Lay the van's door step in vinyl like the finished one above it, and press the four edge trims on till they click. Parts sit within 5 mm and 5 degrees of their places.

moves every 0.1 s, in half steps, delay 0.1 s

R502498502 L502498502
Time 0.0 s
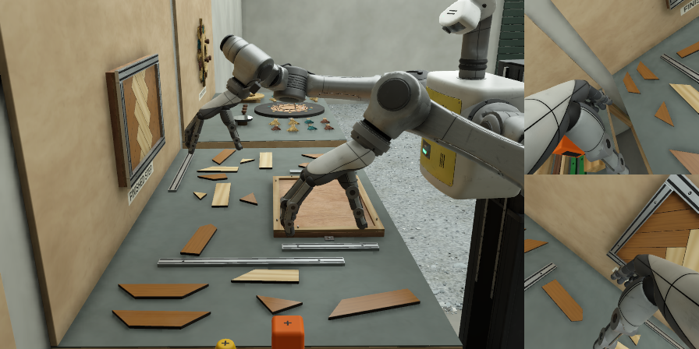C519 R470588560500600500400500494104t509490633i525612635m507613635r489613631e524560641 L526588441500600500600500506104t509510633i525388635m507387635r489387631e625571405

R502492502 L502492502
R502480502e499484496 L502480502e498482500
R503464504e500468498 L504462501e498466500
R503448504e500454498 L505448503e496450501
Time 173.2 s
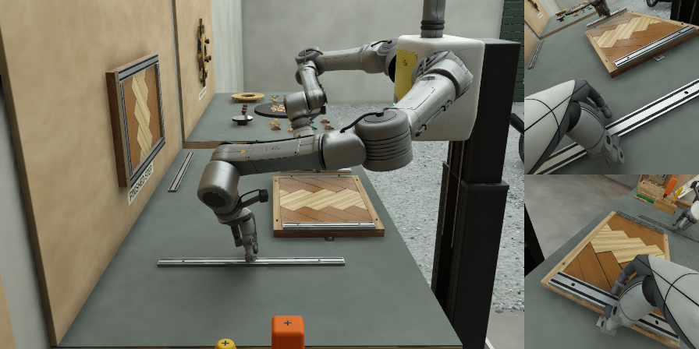C519 R546634649528595512498513401010t517532622i519570624m507549567r489547560e551556749 L494642510523596487495488401020t516475622i518424624m507453580r489456571e559564484

R502508502 L502508502
R502508502
R504506500
R504504500
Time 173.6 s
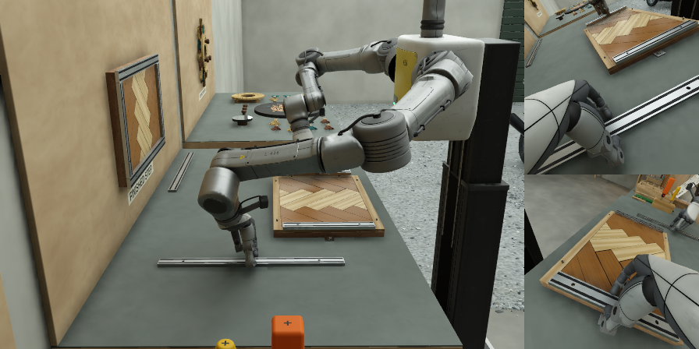C519 R546635649529595511497512401010t517532622i519570624m507549567r489547560e551557749 L494644511523596487495488401020t516475622i518424624m507453580r489456571e559564484

R502504500
R502504502
R502504502
R502506502
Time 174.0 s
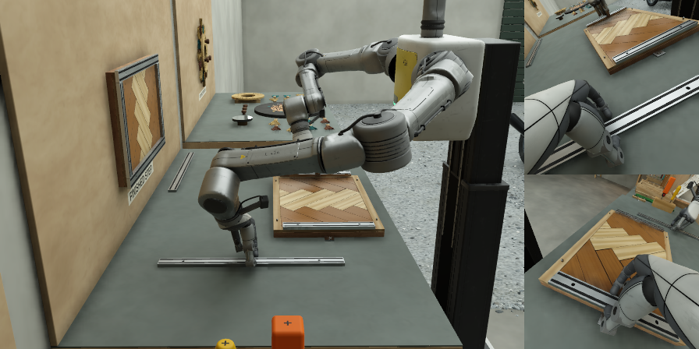C519 R546637649529595511497512401010t517532622i519570624m507549567r489547560e551558749 L494644511523596487495488401020t516475622i518424624m507453580r489456571e559564484

hold
hold
hold
Rt501510497i501491497 Lt500499500i500502499
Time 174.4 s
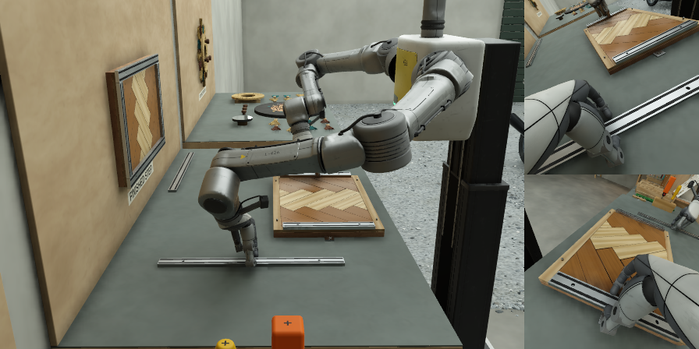C519 R546637649528595511497512401010t517532622i519570624m507549567r489547560e551558749 L494644511523596487495488401020t516475622i518424624m507453580r489456571e559564484

Rt500503499i500497499 Lt501495500i500506499
Rt500499500i500501500 Li500505500
Lt501495500i501504500
Rt500499500i500501500 Lt501496500i501504500
Rt500498500i500502500 Lt501496500i500501500
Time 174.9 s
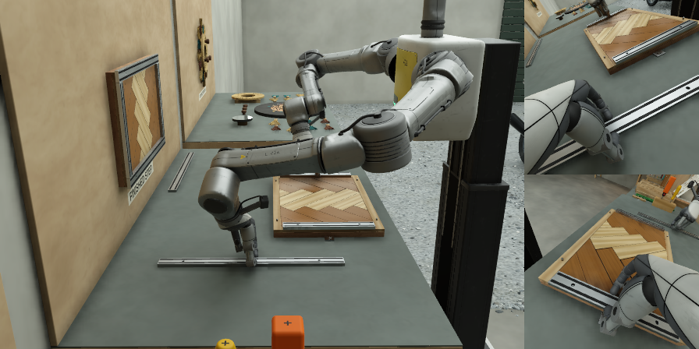C519 R546637649528595511497512401012t517532622i519571623m507549567r489547560e551558749 L494644511523596487495488401012t516469622i518429624m507453580r489456571e559564484

Rt499496500i499504500 Lt500499500i500502500
Rt499494500i499507500m500499504r500499503 Lt501494498i501507497m500500498r500500498
Ri499504500m500498507r500499506 Lt501489496i502512495m500500496r500500497
Rm500498508r500499506 Lt501487496i502513495r500500497
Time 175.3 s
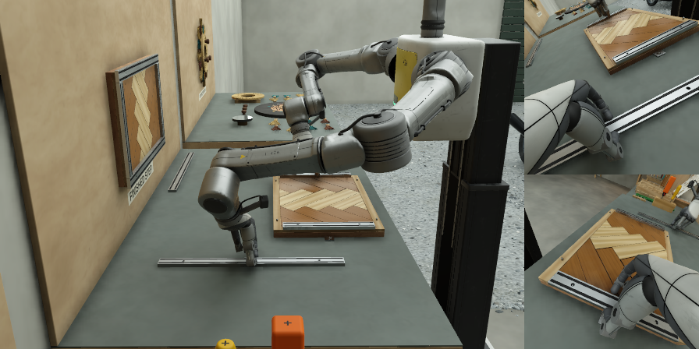C519 R546637649528595511497512401019t516527622i518576623m507548570r489546562e551558749 L494644511523596487495488401011t517469622i518430623m507453579r489456570e559564484

Rm500500507r500499506 Lt501486496m500500497r500500497
R502490500m500500505r500498505 L502496502t501486496m500500497r500500497
R502480502m500501504 L502492502t501486496m500500497r500500497
R496468504498502500500r500499502 L502484500t501486495m500500497r500500497
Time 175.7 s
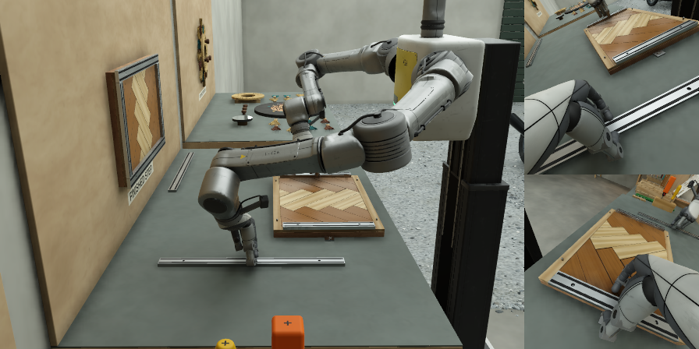C519 R546636649528595511497512401020t515525622i517577623m507547578r489544570e551557749 L494644511523596487495488401010t517468623i518431623m507453575r489456566e559564484

R484462508496506502500e504466508 L502476500t501486495m500500497r500499497
R462466517494516504500 L502464502t501486495m500500497r500499497
R437474526492526506500 L502452504t501486495m500500497
R417486536488534508500 L504438508500502500500t501486495m500500497r500499498
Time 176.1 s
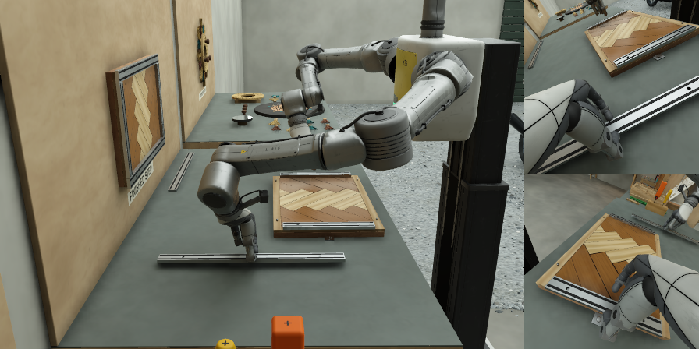C519 R540629651527596506489509401020t515525622i517577623m507547580r489543571e554551753 L494638510523596487495488401010t517468623i518431624m507453571r489455562e560561483

R403492541486540512500 L506432518500508500500t501486495m500499498
R393496545486544514500 L509446540500520500500t501486495m500499498r500499499
R385498547486546516500 L514466564500532500500t501486495r500499499
R381500549486546518500e522516513 L520484581500540498500t501486495e467500525
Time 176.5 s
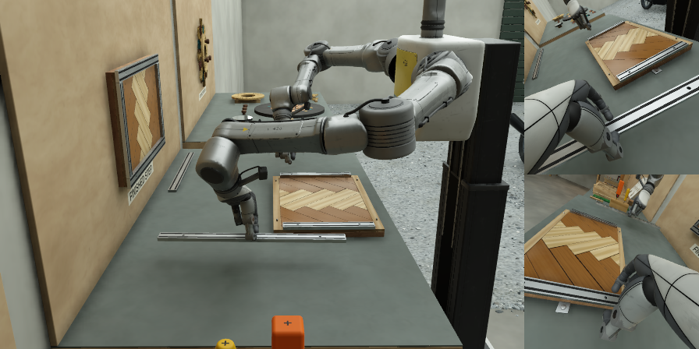C519 R519628658520597490461498408020t515525622i517577623m507547580r489543571e561551758 L495627516521597485485488402011t517468623i518431624m507452568r489454561e559557483

R383502547488548518500e518526508 L520488587498544498500t501486495e461502531
R385500545489548520500 L520494591500544500500t501486495e457512537
R387500545491548522500 L522496589500544500500t501486495e459518539
R385500543493548524500 L522498589500546500500t501486495e455516545
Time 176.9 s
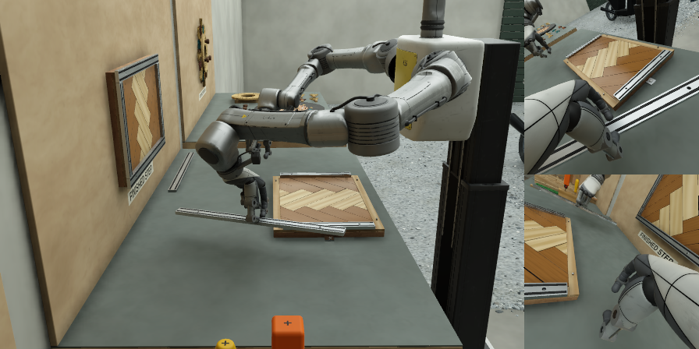C519 R493628666503597477434485426020t515525622i517576623m507547580r489543571e565559759 L498626534516596479456488411011t517468623i518431624m507452567r489454560e552558488

R385500543493548524500 L522498589500546500500t501486495e453514549
R385500541495548524500 L522498589500546500500t501486495e453514553
R385502541497550524500 L522498587500544500500t501486495
R385502539499550524500 L522498587500544500500t501486495
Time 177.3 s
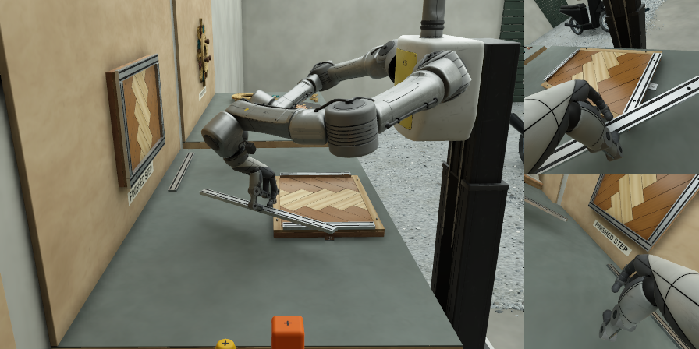C519 R468628675481595476417471452020t515525622i517576623m507547580r489543571e565578754 L501625552508596474429487431011t517468623i518431624m507452567r489454560e543561498

R385502539501550524500 L522498587500544500500t501486495
R387502537503548524500 L522498587500544500500t501486495
R391504533505546522500 L522498587500546500500t501486494e454506575
R407510527506540518500 L522498587500546500500t501486494e452488579
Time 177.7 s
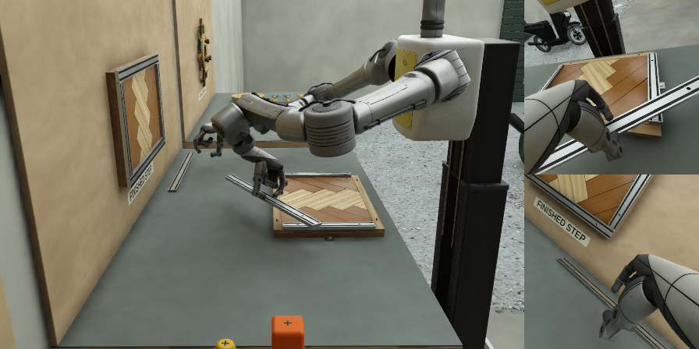C519 R443628683460591486411458481020t515525622i517576623m507547580r489543571e560597738 L505626570499596472411487457011t517468623i518431624m507452567r489454560e533564511

R425512520506532516500 L522498585500544500500t501486495e454478581
R452516513506522512500 L522502583500542500500t501486495e458470581
R472516505504514508500 L522508577502540500500t501486495e464482583
R490512502502508504500 L518514565502534500500t501486495e474500573
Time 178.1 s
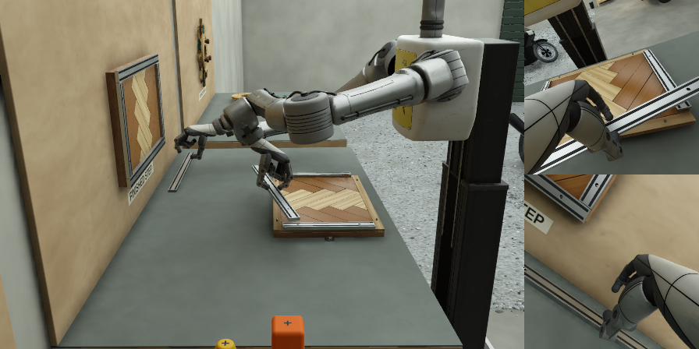C519 R428631688451587498413451497020t515525622i517576623m507547580r489543571e555605725 L508626588490596474402486487011t517468623i518431624m507452567r489454560e524558527

L515522550500528500500t501486495
L509526526500516502500t501486495
L504524508t501486495
R502496496 L502514498502500500500t501486495
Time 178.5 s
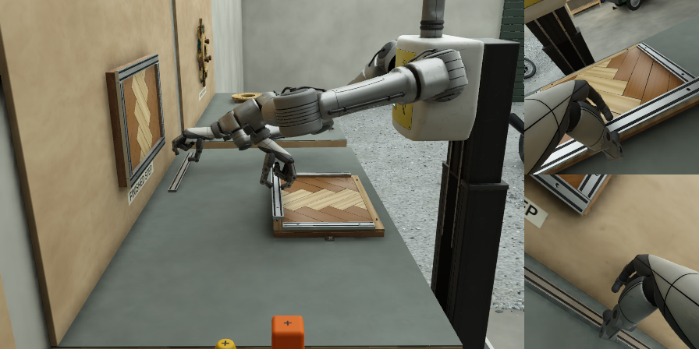C519 R427633688450587499413450499020t515525622i517576623m507547580r489543571e555606724 L510631597486596475401486503011t517468623i518431624m507452567r489454560e522562535

Lt501486495
L502498498t501486495
Lt501486495
Lt501486495
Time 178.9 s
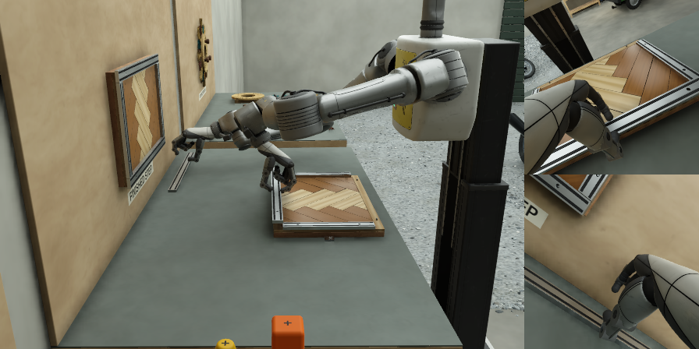C519 R427632688450587499413450499020t515525622i517576623m507547580r489543571e555606723 L510633596486596476401486503011t517468623i518431624m507452567r489454560e522562535

Lt501486495
R502496498 L502498496t501486495
R502494496 L502498494t501486495
L502498496t501486495
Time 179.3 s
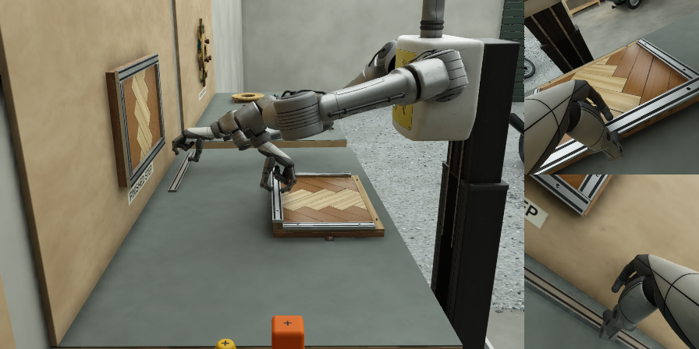C519 R427632688450587499413450499020t515525622i517576623m507547580r489543571e555606723 L510633596486596476401486503011t517468623i518431624m507452567r489454560e523562535

R502496498 Lt501486495
Lt501486495
Lt501486495
L502502500t501486495
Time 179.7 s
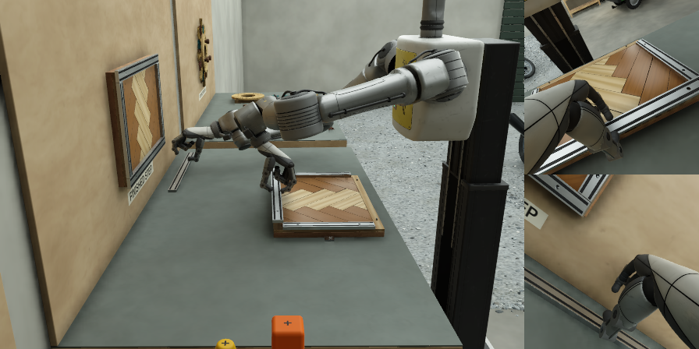C519 R427632687450587499413450499020t515525622i517576623m507547580r489543571e555606723 L510633596486596476401486503011t517468623i518431624m507452567r489454560e523562535

L502508500502502500500t501486495
L502512498502502498500t501486495
L502510498t501486495
L502506498t501486495
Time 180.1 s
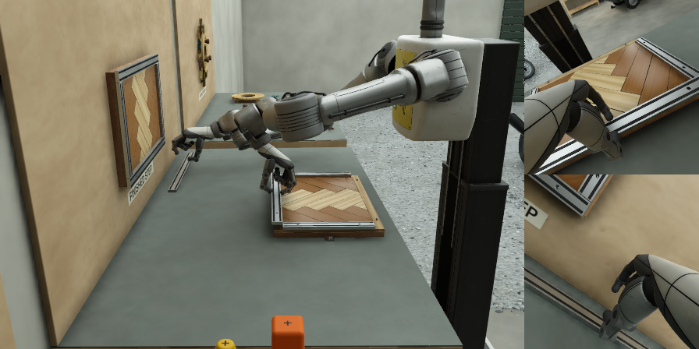C519 R427632687450587499413450499020t515525622i517576623m507547580r489543571e555606723 L510635596486596477401487504011t517468623i518431624m507452567r489454560e523564535

L504504500t501486495
L504504498t501486495
L504504498t501486495
L502504498t501486495
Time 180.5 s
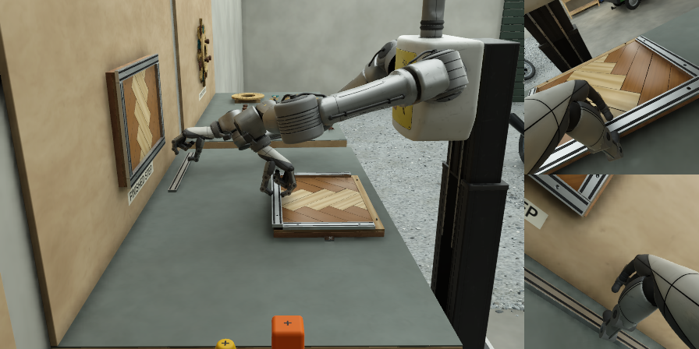C519 R427632687450587499413450499020t515525622i517576623m507547580r489543571e555606723 L510636596487596477401487504011t517468623i518431624m507452567r489454560e523565535

L502504500t501486495
L502504500t501486495
Lt501486495
Lt501486494
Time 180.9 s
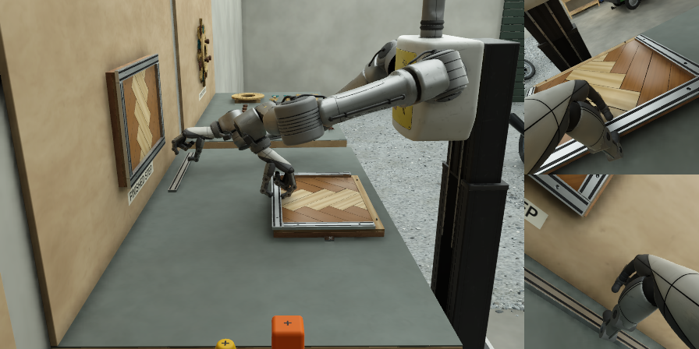C519 R427632687450587499413450499020t515525622i517576623m507547580r489543571e555606723 L510637596487596477401487504011t517468623i518431624m507452567r489454560e523565536

Lt501486494
Lt501486495
Rt500503500i499504502m500499501 Lt501486495
Rt503518503i500519506m499499517r500499507 Lt501486495
Rt508547500i502553499m497531549r498509536 Lt501486495
Rt513568484i505560488m497589547r494553558 Lt501486495
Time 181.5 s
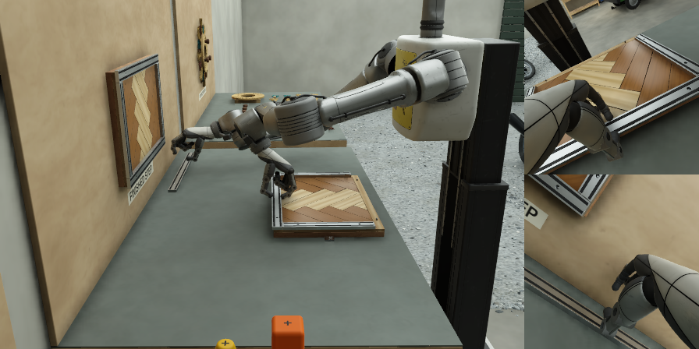C519 R427632687450587499413450499014t518544626i517600630m506549603r489542583e555606723 L510637596487596477401487504011t517468623i518431624m507452567r489454560e523565536

Rt512559476i509548481m499610514r492601535 Lt501486495
Rt508536478i506536479m501582484r493598499 Lt501485494
Ri506535477m501547477r498558479 Lt501485494
Ri502520487m500537480 Lt501485494i501510496
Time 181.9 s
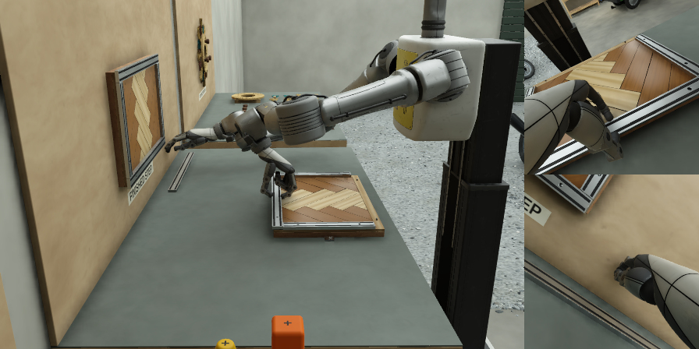C519 R431634688451587500413451500011t530602604i523634621m505625637r482631625e557608724 L510637596486596477401487504011t516469623i518432623m507452567r489454560e523565536

Rt499495501i497496505m499507497r500508495 L500500500t501485494
Rt497479500i494461518m499455494r501465506 L500500500500502500500t502485494
Rt494459492i495427515m501428467r505421483 Lt502484494
Rt493450484i498429506m503430448r506420454 Lt502484494
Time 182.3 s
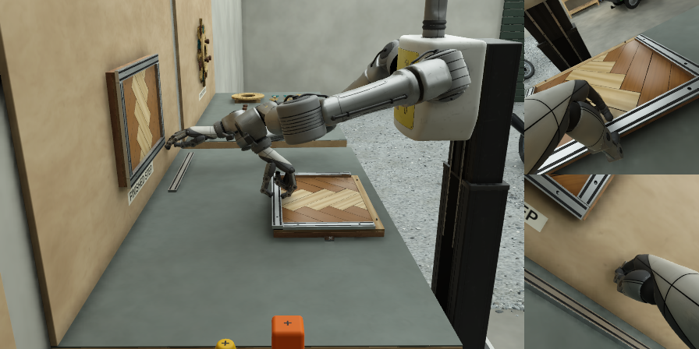C519 R427632687449586499414449499000t527583605i517601637m503581630r484592630e555607723 L510637596486596477401487504011t516469623i518431623m507452567r489454560e523565536

Rt496466482i501456499m503466455r505450445 Lt501485494i502511496
Lt501486495
Rt500497495i500497499m500498492r501498489 Lt501486495
Rt500498499i500494498m500500494r501500494 Lt501486495
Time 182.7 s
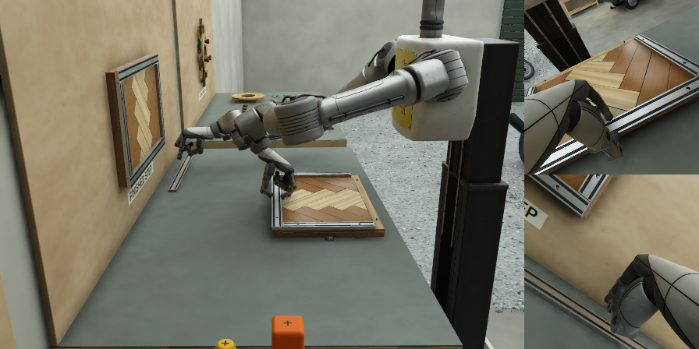C519 R427632687450587499413450499000t523549587i518557636m506547584r489543575e555606723 L510637596486596477401487504011t517468623i518430624m507452567r489454560e523565536

Rr500501496 Lt501490496i501509497
Lt500497499i500503499
Lt500501500i500499500
hold
Lt500501500i500498500
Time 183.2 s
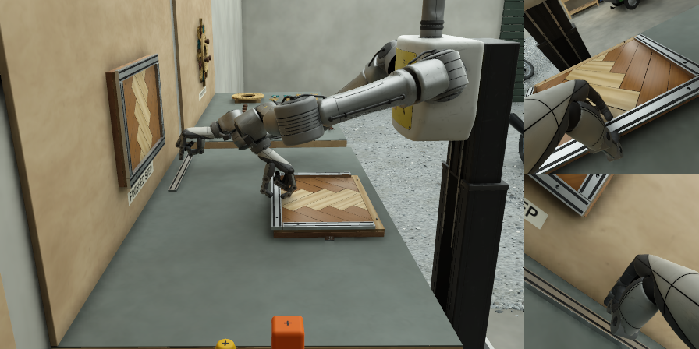C519 R427632687450587499413450499000t523548587i519552634m506547580r489544571e555606723 L510637596486596477401487505012t516469623i518429624m507452567r489454560e523565535

Lt500501500
Lt499504500i499496500
Lt499506500i499495500m500501505r500502504
Lm500501506r500503507
Lt500502499m500500508r500503507
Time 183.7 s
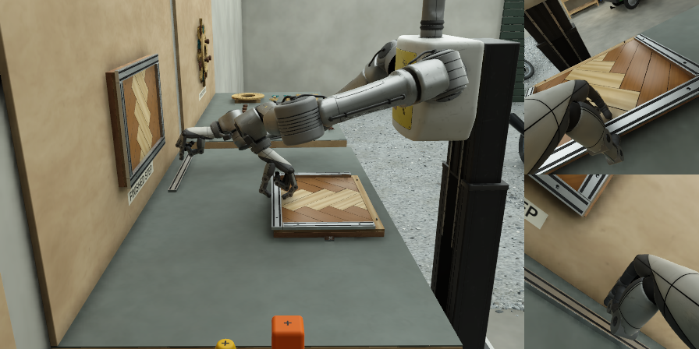C519 R427632687450587499413450499000t523548587i519552634m506547580r489544571e555606723 L510637596486596477401487505020t516474623i517424624m507453571r489456564e523565535

Lm500500507r500501506
L502494498m500500506r500500504
L502486498r500499503
L502476500
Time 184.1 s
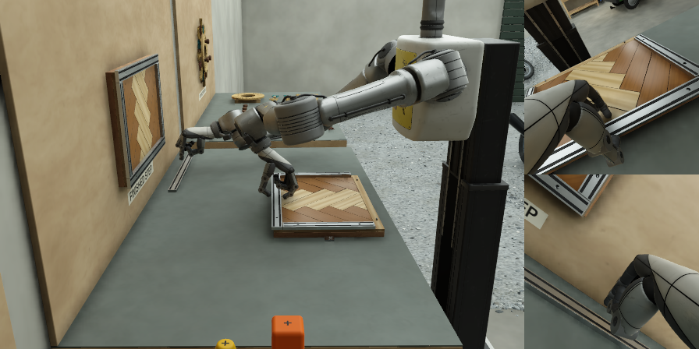C519 R427632687450587499413450499000t523548587i519552634m506547580r489544571e555606723 L510636596486596477401487505020t516474622i517424624m507453579r489457570e523564535

L502470500m500500501r500500501
L502464498
L502462498e492462504
L502466498e492458504
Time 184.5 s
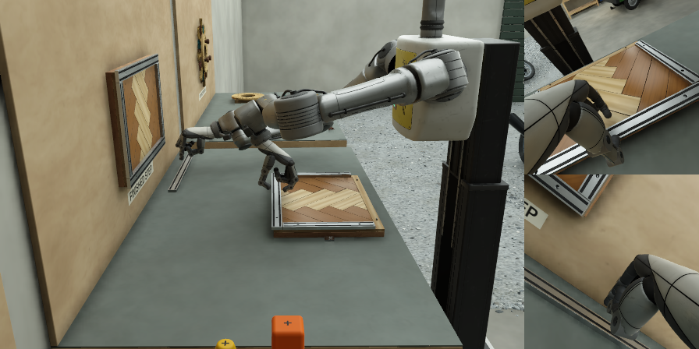C519 R427632687450587499413450499000t523548587i519552634m506547580r489544571e555606723 L510630596486596477401486505020t516474622i517424624m507453580r489457571e522559535

L502476498e494464504
L502488498
L502494498
hold
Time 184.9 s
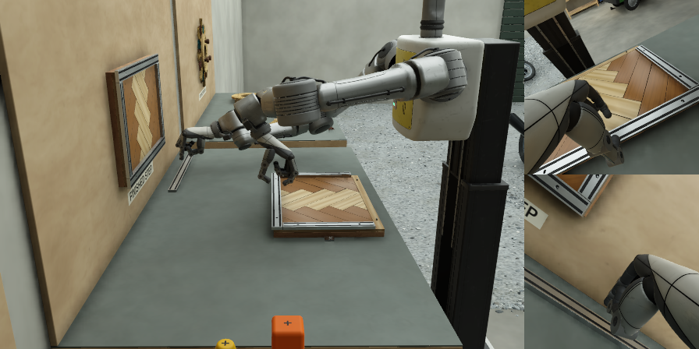C519 R427632687450587499413450499000t523548587i519552634m506547580r489544571e555606723 L510626596486596477401487505020t516474622i517424624m507453580r489457571e521554535

hold
R498502500
R492508500
R486516500
R482520500
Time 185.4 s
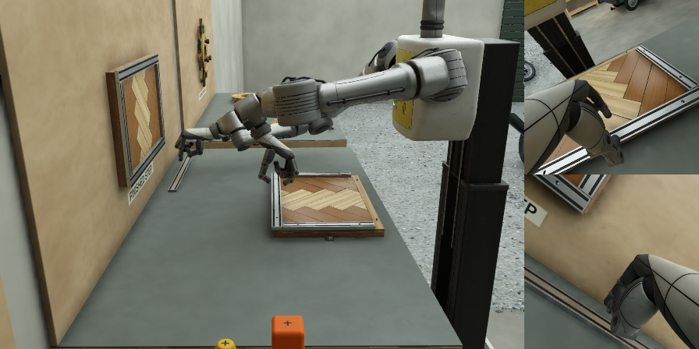C519 R425634688450587499413450499000t523548587i519552634m506547580r489544571e554606722 L510626596486596477401487505020t516474622i517424624m507453580r489457571e521554535

R480522501
R482520502
R492524498
R500528498
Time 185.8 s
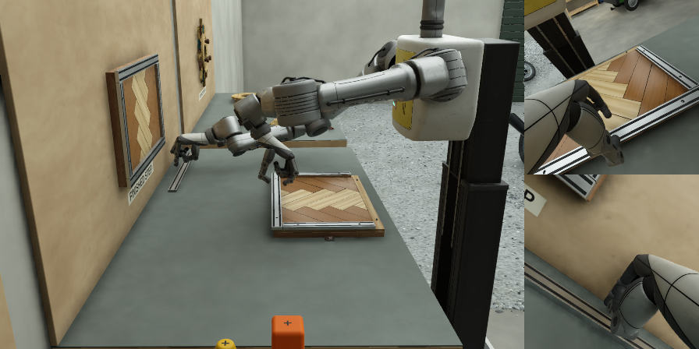C519 R421639688450587499413450499000t523548587i519552634m506547580r489544571e552607717 L510626596486596477401487505020t516474622i517424624m507453580r489457571e521554535

R510518498
R520504499
R532496499
R540498499i500501500e523512519
